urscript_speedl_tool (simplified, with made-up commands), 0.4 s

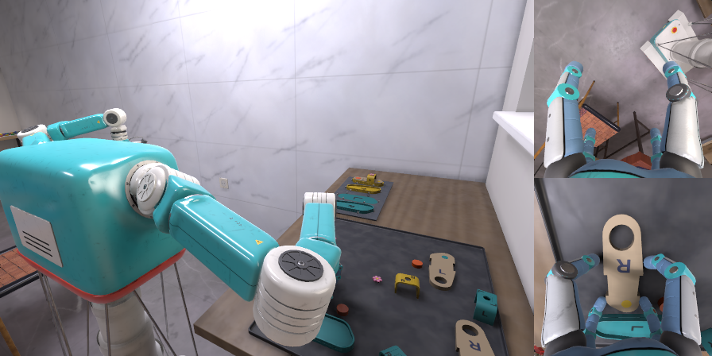R 105 488 572, 0 100 0, 30 0 -95, 80, tips 0 -49 123, 45 0 123, 0 44 123, -45 0 123. L -606 321 1118, 0 100 0, 86 0 -50, 126, tips 0 73 123, 73 0 123, 0 -73 123, -73 0 123. Base. Camera 509, -2 33 94, 100 5 0

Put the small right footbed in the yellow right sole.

right: speedl(in_tool([-0.001, 0.000, 0.007, 0.00, 0.00, 0.00]), a=5)
right: rq_move(136)
right: set_thumb([0.000, 0.019, 0.000])
right: set_index([0.003, 0.000, 0.001])
right: set_middle([0.000, 0.011, 0.000])
right: set_ring([-0.012, 0.000, 0.000])
left: speedl(in_tool([0.000, 0.000, 0.000, 0.00, 0.00, 0.00]), a=5)
left: rq_move(0)
left: set_thumb([0.000, 0.000, 0.000])
left: set_index([0.000, 0.000, 0.000])
left: set_middle([0.000, 0.000, 0.000])
left: set_ring([0.000, 0.000, 0.000])
set_base([0.000, 0.000, 0.000])
